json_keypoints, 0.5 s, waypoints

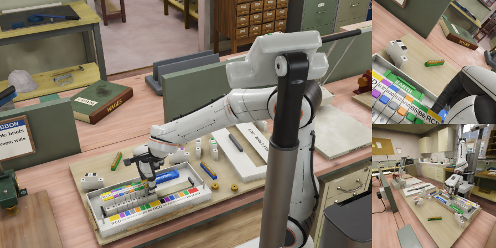R 506 238 98, 0 0 -100, 100 -1 0, 24, tips 21 34 176, 21 94 178, 10 64 88, -14 60 80, -31 59 73. Base. Camera -524 566 1009, 77 -36 -53, -44 -90 -3
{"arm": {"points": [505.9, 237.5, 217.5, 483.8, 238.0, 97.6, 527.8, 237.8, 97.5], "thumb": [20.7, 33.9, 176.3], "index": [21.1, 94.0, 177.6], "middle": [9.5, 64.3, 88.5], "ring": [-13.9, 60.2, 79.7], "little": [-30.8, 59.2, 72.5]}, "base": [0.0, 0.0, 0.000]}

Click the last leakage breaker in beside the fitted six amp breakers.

{"arm": {"points": [505.0, 237.1, 211.2, 489.9, 237.5, 91.2, 519.1, 237.6, 91.1], "thumb": [22.2, 48.3, 173.5], "index": [23.4, 79.8, 174.0], "middle": [9.5, 64.4, 88.4], "ring": [-14.1, 59.7, 80.0], "little": [-30.3, 59.2, 72.6]}, "base": [0.2, 0.2, 0.000]}
